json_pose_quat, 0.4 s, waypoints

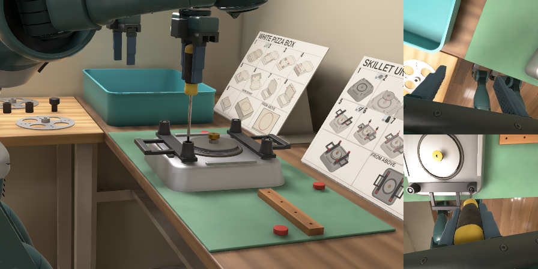R 366 -144 1039, 0 0 -100, 4 -100 0, 29. L 401 296 1010, 1 -1 -100, 0 -100 1, 80. Base. Camera -233 -1226 1241, 49 84 -25, 87 -49 6
{"right": {"position": [0.366, -0.144, 1.039], "rotation": [0.002, -1.000, -0.019, 0.000], "gripper": 0.029}, "left": {"position": [0.401, 0.296, 1.010], "rotation": [0.004, 1.000, -0.002, 0.006], "gripper": 0.080}, "base": [0.000, 0.000, 0.000]}

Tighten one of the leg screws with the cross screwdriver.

{"right": {"position": [0.365, -0.143, 1.033], "rotation": [0.000, -1.000, 0.026, 0.000], "gripper": 0.000}, "left": {"position": [0.401, 0.296, 1.011]}}
